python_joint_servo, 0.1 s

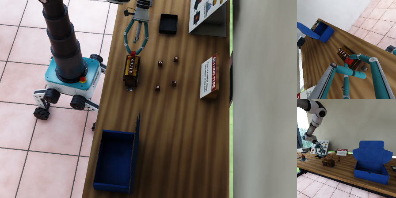R joints 95 3 -132 105 93 -93 -5, 442 -138 124, -2 -72 -70, -26 68 -69, 46, tips 0 53 154, 16 9 199, -16 8 199. Torso joints 477. Base. Camera 761 -1141 1568, -11 47 -87, 97 26 2
arm.servo_j([1.654, 0.055, -2.308, 1.838, 1.617, -1.626, -0.087])
arm.gripper.move(0.046)
arm.move_thumb(0.000, 0.053, 0.154)
arm.move_index(0.016, 0.009, 0.199)
arm.move_middle(-0.016, 0.008, 0.199)
torso.move(0.477)
base.move(0.000, 0.000, 0.000)

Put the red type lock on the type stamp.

arm.servo_j([1.654, 0.054, -2.312, 1.840, 1.614, -1.627, -0.071])
arm.gripper.move(0.032)
arm.move_thumb(0.000, 0.054, 0.154)
arm.move_index(0.010, 0.008, 0.198)
arm.move_middle(-0.010, 0.006, 0.198)
